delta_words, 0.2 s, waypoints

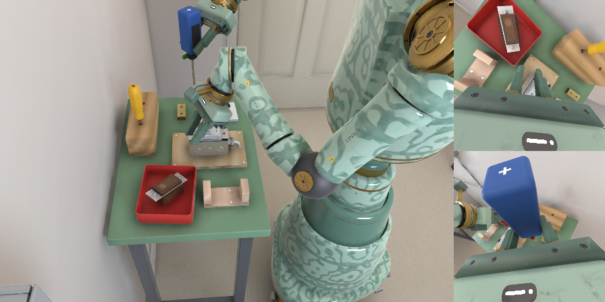R -79 525 842, -60 51 -62, -70 3 71, 42. L -69 650 643, -45 88 -15, -47 -9 88, 22. Base. Camera 769, 2 74 67, 100 -2 0

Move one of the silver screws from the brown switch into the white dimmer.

R up 1 away 1 tipaway 0 close 11 L left 6 down 2 near 16 tipaway 2 ccw 7 tipright 5 B500500499
